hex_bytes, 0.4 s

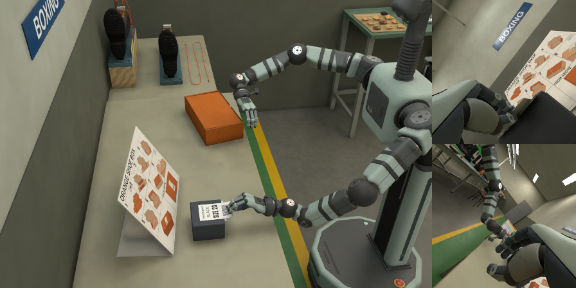R 133 939 1435, 11 90 -41, 27 -43 -86, 19, tips 13 23 105, 18 55 106, 3 56 105, -11 56 102. L 34 1028 1047, -90 42 -12, 42 91 4, 0, tips 13 -34 104, 18 -43 106, 3 -44 104, -10 -42 103. Base. Camera 1890, -1 58 81, 100 1 0

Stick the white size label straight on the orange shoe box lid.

8068057FD800800800C158008008008008008008008008008008008007FB6FB6EC800800800FE680080080080580C803800800800800800800800800800
